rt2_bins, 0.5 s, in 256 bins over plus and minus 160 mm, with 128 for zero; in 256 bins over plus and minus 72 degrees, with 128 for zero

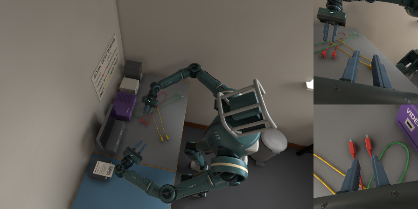R 557 -157 60, 17 55 -82, 95 -30 -1, 23. L 513 107 134, -40 -91 -6, -92 40 -2, 24. Base. Camera 373 539 1271, 9 -54 -84, -98 -21 4

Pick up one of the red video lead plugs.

0 136 142 116 128 128 128 202 128 128 128 128 128 128 200 128 128 128
